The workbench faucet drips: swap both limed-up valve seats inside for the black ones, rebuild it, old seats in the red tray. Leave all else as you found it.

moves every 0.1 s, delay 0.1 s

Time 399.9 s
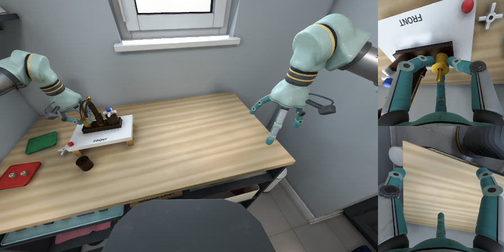C544 R572577333500600500400500498142t500418647i571541647m429541647e626537292 L390597362509599513410514459030t500523646i520488646m480489646e374543284

L500498499503531504500t500498499i498502499m504502499
L500498499500488499500t500501500i501500500m500499500
L500498499496451494500t500502500i502499501m499498500
L500498499495436492500t500499500i499500500m503502499
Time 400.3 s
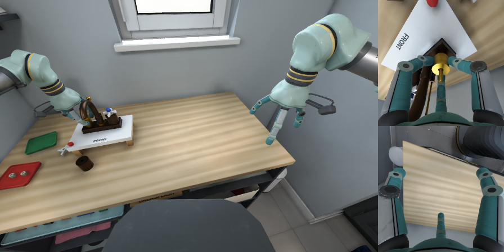C544 R572577333500600500400500498142t500418647i571541647m429541647e625537292 L390597362509599513401511486033t500525646i522488646m479488647e374543284

L501499499495448493500t500494498i493504497m509506496
L500499499498472496500t500489496i486508494m515509493
L501499498501508501500i486508494
L501498498504540505500i486506494
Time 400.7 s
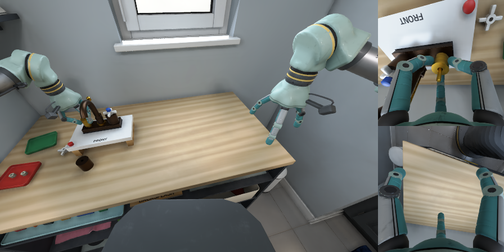C544 R572577333500600500400500498142t500418647i571541647m429541647e626537292 L390597362509599513421515441031t500524646i522489646m481488646e374544284

L501498498505562508500
L501498498506565508500t500493497i490505496m510506495
L500498498503531504500t500497499i497502499m504502499
L500498499499488499500t500501500i502500500m500499500
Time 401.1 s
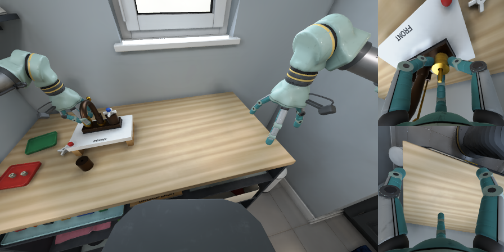C544 R572577333500600500400500498142t500418647i571541647m429541647e625537292 L390597362509599513401510493031t500524646i520487645m480489646e374543284

L500498499496451494500t500502500i503500501m499498500e502501503
L500499499494436492500t500499500i500501500m503502499
L500499499496448493500t500494499i493504498m509506497
L501499499498472496500t500489496i486507494m515509493
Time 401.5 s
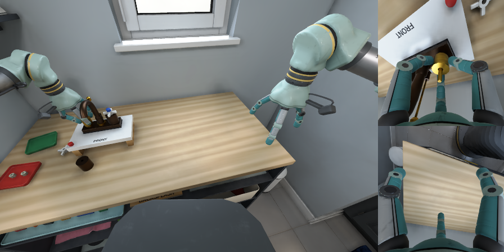C544 R572577333500600500400500498142t500418647i571541647m429541647e625537292 L390597362509599513409513462034t500525646i522488646m479487647e374544284

L501499498501508501500t500492497i488506496m512508495
L501499498504540505500i490505496m510507495
L501499498505561508500t500494498m510506496
L500499499506565509500t500496499i494504498m508504497
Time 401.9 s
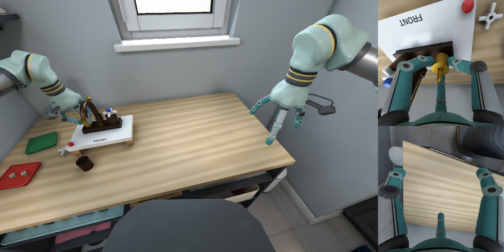C544 R572577333500600500400500498142t500418647i571541647m429541647e626538292 L390597362509599513414514452031t500523646i520488646m480489646e374544284

L500499499503531504500t500498499i498502499m503501499
L500499499499488499500t500501500i501500501m500499500
L500499499496451494500t500502500i503499501m499498500
L500499499494436492500t500499500i500501500m503501499
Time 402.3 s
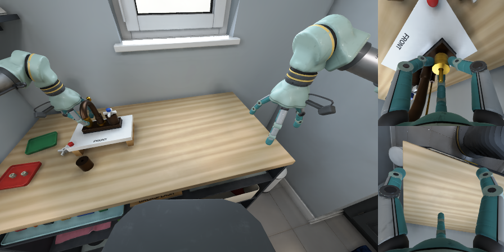C544 R572577333500600500400500498142t500418647i571541647m429541647e625538292 L390598362509599513401511487034t500525646i521487646m479488647e374544284

L501499499495448493500t500496499i494503498m507505497
L501499499498472496500t500492497i489506496m511507495
L501498499501508501500t500491497i488506495m512508494
L500498498504540505500t500493498i490504496m510507496
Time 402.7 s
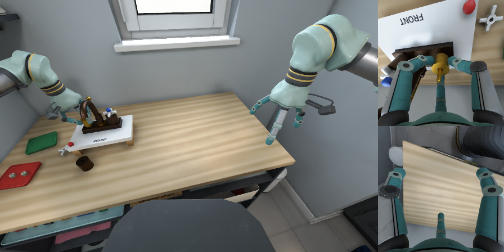C544 R572577333500600500400500498142t500418647i571541647m429541647e626538292 L390598362509599513420515442031t500524646i521489646m481488646e374545284

L500498498506562508500i491504496m510506496
L500498499506565509500t500495498i494504497m508504497
L500498499503531504500t500498499i498502499m503501498e503495503
L500498499499488499500t500501500i501500501m500500499
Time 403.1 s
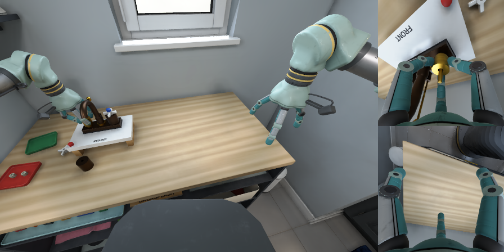C544 R572577333500600500400500498142t500418647i571541647m429541647e625537292 L390598361509599513402511485031t500523646i520488646m480489647e374544284

L500498499496451494500t500502500i502499501m499499500
L501498499495436492500t500499500i500501500m502501500
L501499499496448493500t500496499i494503498m506504498
Lt500492497i489506495m511507495
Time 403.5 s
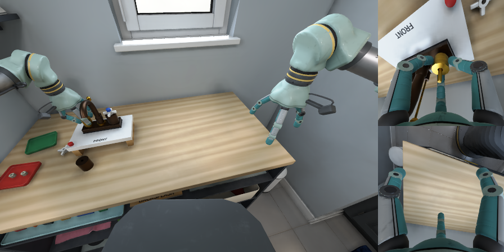C544 R572577333500600500400500498142t500418647i571541647m429541647e625537292 L390597362509599513412514454034t500525646i522488646m479488647e374544284

Lt500489496i487507494m513508494
Lt500491497i488506495m511507495
hold
Lt500492497i489505495m510507495
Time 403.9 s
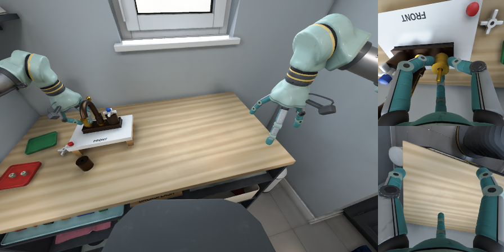C544 R572577333500600500400500498142t500418647i571541647m429541647e626537292 L390597362509599513423515438030t500523646i521489646m481488646e374544284

Li490505496m509507496
hold
Lt500493497
Lm508506496
Li491504496
Li490505496
Lt500492497m510507495
Lt500491497i489506495
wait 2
L501499499502522503500i489505496
L501499499504544506500
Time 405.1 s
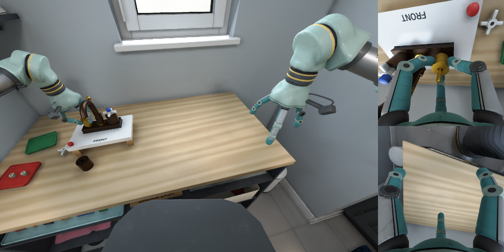C544 R572577333500600500400500498142t500418647i571541647m429541647e626537292 L390597362509599513423515438030t500523646i521489646m481488646e374544284

L501499499506564509500t500492497i490505496m509507496
L501499499506565509500t500494498i493504497m507504497
L501499499503531504500t500498499i498502499m503501499
L501499499499488498500t500501500i501500500m500499500
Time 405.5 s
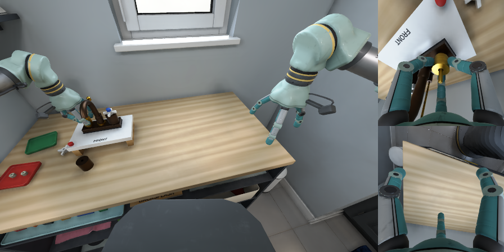C544 R572577333500600500400500498142t500418647i571541647m429541647e625537292 L390598362509599513401509496031t500524646i520488646m479489646e374543284

L501499499496452494500t500502500i503499501m499498500
L501499499494436492500t500499500i499501500m502500499
L501499498495448493500t500494498i492504497m508505497
L501499498497472496500t500488496i486507494m514508494
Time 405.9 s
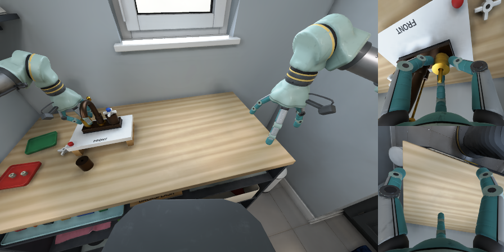C544 R572577333500600500400500498142t500418647i571541647m429541647e626537292 L390598362509599513416514448032t500525646i521488646m480488646e374545284

L501498498501509501500t500488495i486507493m515509493
L501498498504540505500t500489496i487506494m513509494e502494502
L501498498506561508500
L501498499506564509500t500492498i491505497m510506496
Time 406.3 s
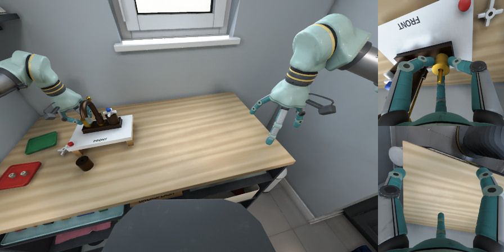C544 R572577333500600500400500498142t500418647i571541647m429541647e626537292 L390598361509599513410514459030t500524646i519488645m480489646e374545284

L500498499503531504500t500497499i497502499m504502499
L500498499499488499500t500501500i501500501m500499500
L500498499496452494500t500502499i503499500m499498499
L500499499495436492500t500499500i501500501m501500500
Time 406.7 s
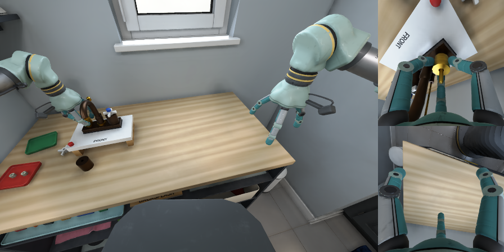C544 R572577333500600500400500498142t500418647i571541647m429541647e625537292 L390598362509599513402511486033t500525647i520488646m479488647e374543284

L501499499496448493500t500499500m502501500
L501499499498472496500t500494498i492505497m508505497
L501499498501508501500t500489496i486508494m514509494
L501498498503540505500i488507494m512508494
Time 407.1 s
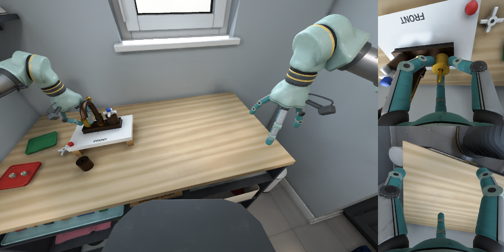C544 R572577333500600500400500498142t500418647i571541647m429541647e626538292 L390598362509599513421515441032t500525646i520489646m480488646e374545284

L500498498505561508500t500493498i492504497m509506496
L500498499506565508500t500495498i495504498m507504497
L500498499503531504500t500498499i498501499m503501499
L500498499499488499500t500501500i501500500m500499500
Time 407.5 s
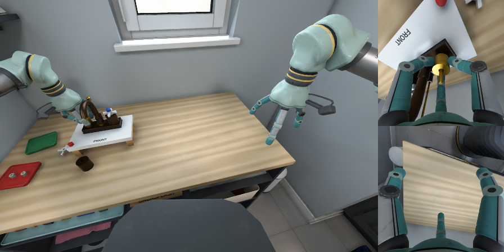C544 R572577333500600500400500498142t500418647i571541647m429541647e625537292 L390598361509599513401510496032t500525646i519488646m479488646e374544284

L500498499496451494500t500502500i502499500m499499500
L501498499495436492500t500499500i500501500m502501499e502502504
L501499499496448493500t500495499i495503499m506504498
L501499499498472496500t500492498i490506497m510507496
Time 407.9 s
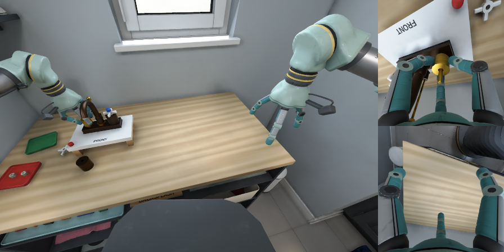C544 R572577333500600500400500498142t500418647i571541647m429541647e626537292 L390598362509599513416514448033t500525646i521488646m480487646e374544284

L501499498501508501500t500491497i488506496m512508495
L501498498503540505500t500492497i490504496m509507496
L500498498505562508500t500494498i492503497m508505497
L500498499506565509500t500496499i496503498m506503498
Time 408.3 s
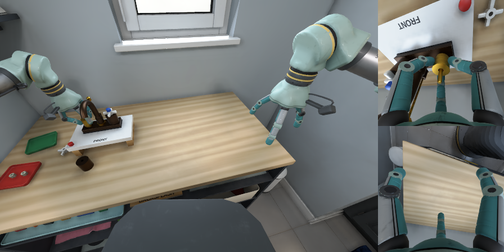C544 R572577333500600500400500498142t500418647i571541647m429541647e626537292 L390598361509599513410514459031t500524646i519488646m480489646e374544284

L500498499503531504500t500499499i499501499m503501499
L500499499499488499500t500501500i501500500m500499500
L500499499496451494500t500502500i502499501m499499500
L501499499495436492500t500499500i500501500m502502499
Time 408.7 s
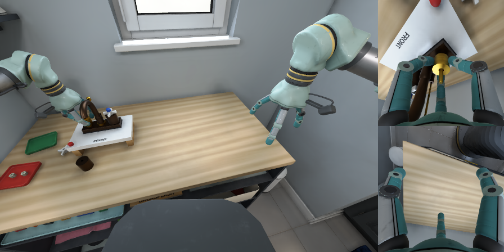C544 R572577333500600500400500498142t500418647i571541647m429541647e625537292 L390598362509599513401511487034t500526646i521488646m479487647e374543284

L501499499496448493500t500495498i495503498m507505497
L501499499498472496500t500491497i489506496m512507495
L500498498501508501500t500491497i489506496
L500498498503539505500i490505496m510507495
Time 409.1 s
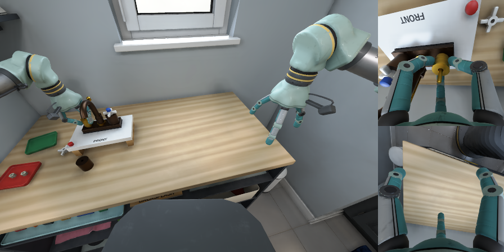C544 R572577333500600500400500498142t500418647i571541647m429541647e626537292 L390598362509599513420515443031t500524646i520489646m481488646e374545284

L501498498505561508500t500493498i491504496m509507496
L501498499506565509500t500495498i494503497m507505497
L500498499503531504500t500498499i498501499m503501499
L500498499499488499500t500501500i501500501m500499500e503498504
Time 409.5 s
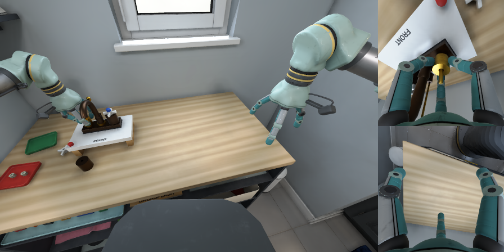C544 R572577333500600500400500498142t500418647i571541647m429541647e625537292 L390598361509599513401509496032t500525646i520488646m479488647e374544284

L500498499496451494500t500502500i502499501m499498500
L501499499495436492500t500499500i500501500m502502499
L501499499496448493500t500495499i495503498m506505498
L501499499498472496500t500491497i489506495m511508495
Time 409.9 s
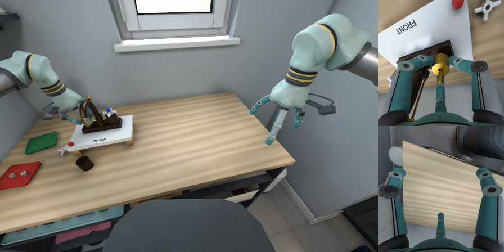C544 R572577333500600500400500498142t500418647i571541647m429541647e625537292 L390598362509599513413514454034t500526646i522488646m479487647e374544284

L500499498501509501500t500490496i489506495m511508495
L500499498503540505500t500492497i490505496m509507496
L500498498505562508500t500493498i492505497
L500498499506564509500t500495498i494504497m507504497
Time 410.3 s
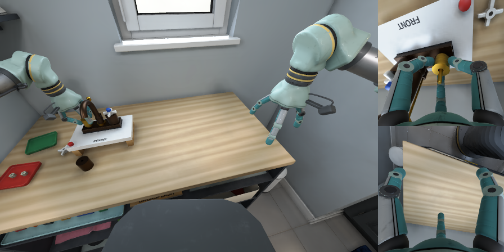C544 R572577333500600500400500498142t500418647i571541647m429541647e625537292 L390598362509599513410514459031t500524646i520488646m480488646e374544284

L500498499503531504500t500498499i498502499m503501499
L500498499499488499500t500501500i501500500m500499500
L500499499496451494500t500502500i502500500m499498500
L501499499495436492500t500499500i500501500m502502499
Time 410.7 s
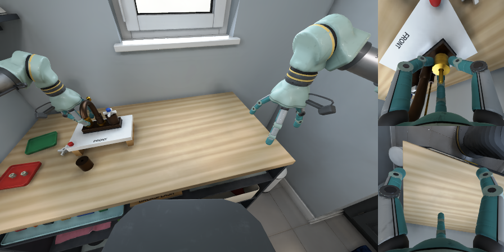C544 R572577333500600500400500498142t500418647i571541647m429541647e625537292 L390598362509599513403511479035t500526646i521487646m479487647e374544284

L501499499496448493500t500495498i495504498m507505497
Lt500492498i490506497m511507496
Lt500491497i489506496m512508495
hold
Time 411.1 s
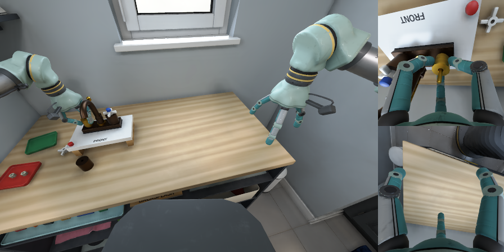C544 R572577333500600500400500498142t500418647i571541647m429541647e626537292 L390598362509599513422515439031t500524646i520489646m481488646e374545284

Lt500492497m510507495
Lt500494497i491504496m508506496
Lt500494498i492503497m507506497
Lt500495498
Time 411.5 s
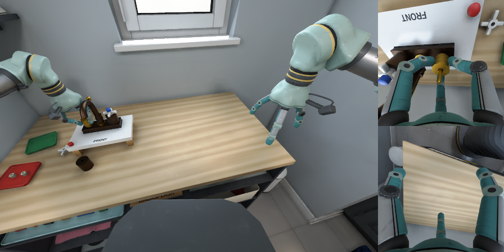C544 R572577333500600500400500498142t500418647i571541647m429541647e626537292 L390598362509599513423515438031t500524646i520489646m481488646e374545284

L501498498500504500500t500494498m508506496
L501498498502522503500i491504496m509506496
L500498499504544506500t500493498
L500498499506562508500e503492503
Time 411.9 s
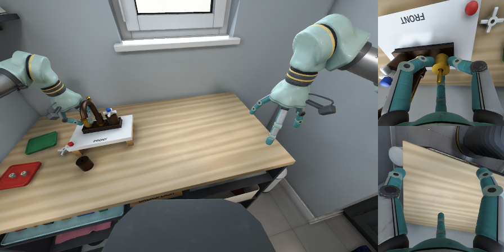C544 R572577333500600500400500498142t500418647i571541647m429541647e626537292 L390598361509599513414514452031t500524646i519488646m480489646e374545284

L500498499506565509500t500495499i494504498m508504497
L500498499503531504500t500498499i498501499m503501499
L500498499499488499500t500501500i501500500m500499500
L500498499496451494500t500502500i502499500m498499500
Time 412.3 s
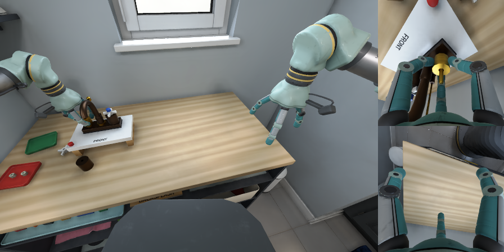C544 R572577333500600500400500498142t500418647i571541647m429541647e625537292 L390598362509599513401510493033t500525646i520487646m479488647e374543284

L500499499494436492500t500499500i500501500m502501499
L500499498496448493500t500495498i494503498m507505497
L501499498498472496500t500491497i490506496m512507495
L501499498501509501500t500491497i489507496m512507495
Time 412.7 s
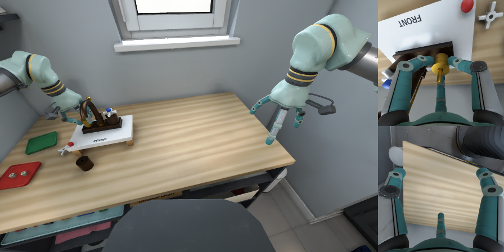C544 R572577333500600500400500498142t500418647i571541647m429541647e626537292 L390598362509599513420515441031t500524646i521488646m480488646e374544284

L501498498503540505500i489506496
L501498498505561508500i490505496m511507495
L501498499506564509500t500495498i494504497m508504496
L501498499503531504500t500498499i498502499m503501499
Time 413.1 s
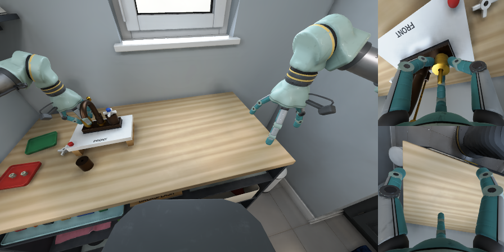C544 R572577333500600500400500498142t500418647i571541647m429541647e625537292 L390598361509599513402511484030t500524646i519488646m479489646e374543284

L500498499499488499500t500501500i501500500m500499500
L500498499496452494500t500502500i503499501m499498500
L500499499495436492500t500499500i500501500m502501499
L501499499496448493500t500496499i495503499m507504498
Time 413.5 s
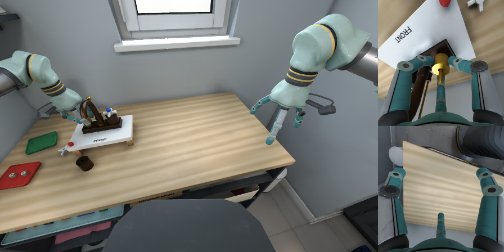C544 R572577333500600500400500498142t500418647i571541647m429541647e625537292 L390598362509599513409513462035t500526646i522487646m479487647e374544284

L500499498498472496500t500492497i490506496m511507495
L501498498501508501500t500489496i486508494m515509493
L500498498504540505500t500490496i487506494m513508494e502494502
L501498498505561508500t500491497i488506495m512508495
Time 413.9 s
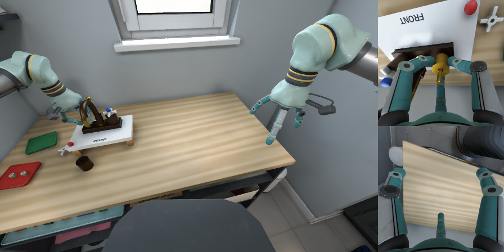C544 R572577333500600500400500498142t500418647i571541647m429541647e626537292 L390598361509599513414514452030t500524646i519488646m480489646e374545284

L500498499506565509500t500494498i492505497m509505496
L500498499503531504500t500498499i498502499m504502498
L500498499499488499500t500501500i501500501m500499500
L500498499496451494500t500502500i503499501m499498500
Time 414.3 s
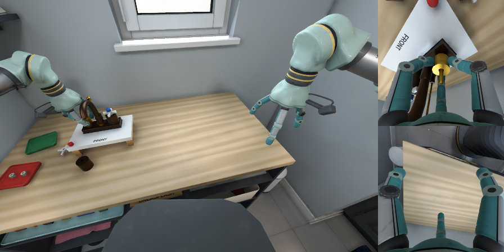C544 R572577333500600500400500498142t500418647i571541647m429541647e625537292 L390598361509599513401510496032t500524646i520488646m479489647e374543284

L501499499494436492500t500500501i500501500m502501499
L501499499496448493500t500496499i494503498m507504498
L501499499498472496500t500492497i489506495m511507495
L500499498501508501500t500488495i486508493m514509493
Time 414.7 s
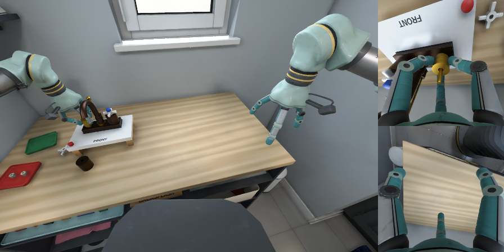C544 R572577333500600500400500498142t500418647i571541647m429541647e625537292 L390598362509599513420515442031t500524646i520489646m481487646e374544284

L500499498504540505500t500491497i488506495m511508495
L500498498505561508500t500494498i492504497m508506497
L500498499506565509500t500496499i494503498m506504498
L500498499503531504500t500498499i498502499m503501499
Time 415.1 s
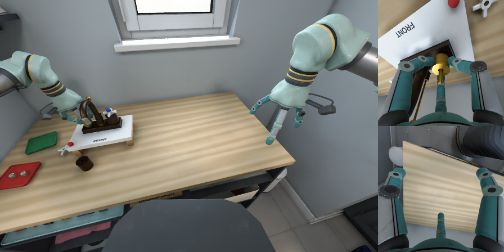C544 R572577333500600500400500498142t500418647i571541647m429541647e625537292 L390598361509599513402511485031t500524646i519488646m479488647e374544284

L500498499499488499500t500501500i501500500m500499500
L500499499496451494500t500502499i502500500m499499499
L501499499494436492500t500499500i500501500m502502499e502503502
L501499499496448493500t500496499i494503498m507505497
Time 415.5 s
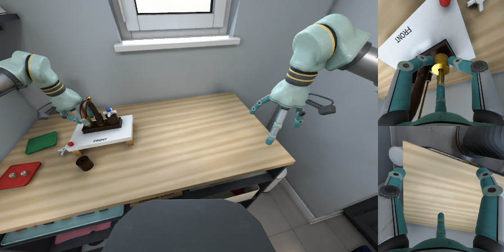C544 R572577333500600500400500498142t500418647i571541647m429541647e625537292 L390598362509599513409513461034t500526646i522488646m479487646e374544284

L501499499498472496500t500491498i489506496m511508496
L500499499501509501500t500491497i488506495m512508495
L500498498503540505500
L500498498505561508500i490504496m510507495
